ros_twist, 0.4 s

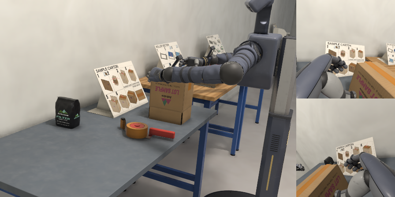R 472 -136 1061, 4 93 -37, 97 6 24, 66, tips 15 6 124, 21 88 126, 4 88 126, -12 88 122, -27 86 110. L 476 281 1057, 11 -83 -55, -96 6 -28, 63, tips 15 -8 125, 21 -85 126, 4 -86 125, -12 -87 122, -28 -88 109. Base. Camera -191 1945 1446, 39 -88 -27, -91 -42 7

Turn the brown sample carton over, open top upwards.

right_twist: {linear: {x: -0.018, y: 0.070, z: -0.022}, angular: {x: 0.55, y: 0.02, z: 0.06}}
right_gripper: {position: 0.067}
right_thumb: {thumb_x: 0.000, thumb_y: 0.000, thumb_z: 0.000}
right_index: {index_x: 0.000, index_y: 0.000, index_z: 0.000}
right_middle: {middle_x: 0.000, middle_y: 0.000, middle_z: 0.000}
right_ring: {ring_x: 0.000, ring_y: 0.000, ring_z: 0.000}
right_little: {little_x: 0.000, little_y: 0.000, little_z: 0.000}
left_twist: {linear: {x: -0.018, y: -0.041, z: -0.013}, angular: {x: -0.71, y: 0.06, z: -0.13}}
left_gripper: {position: 0.063}
left_thumb: {thumb_x: 0.000, thumb_y: 0.000, thumb_z: 0.000}
left_index: {index_x: 0.000, index_y: 0.000, index_z: 0.000}
left_middle: {middle_x: 0.000, middle_y: 0.000, middle_z: 0.000}
left_ring: {ring_x: 0.000, ring_y: 0.000, ring_z: 0.000}
left_little: {little_x: 0.000, little_y: 0.000, little_z: 0.000}
cmd_vel: {linear: {x: 0.000, y: 0.000}, angular: {z: 0.000}}
